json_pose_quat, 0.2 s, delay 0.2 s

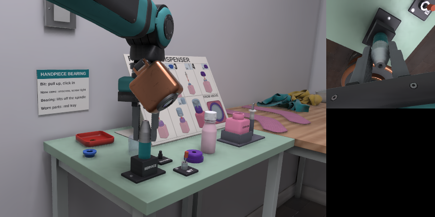R 702 36 92, 0 0 -100, 39 -92 0, 26. Camera 176 -261 267, 88 43 -19, 45 -89 5
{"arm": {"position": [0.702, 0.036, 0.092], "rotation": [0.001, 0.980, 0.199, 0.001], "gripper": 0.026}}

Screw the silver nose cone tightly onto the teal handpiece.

{"arm": {"position": [0.702, 0.035, 0.090], "rotation": [0.001, 0.995, 0.095, 0.001], "gripper": 0.000}}
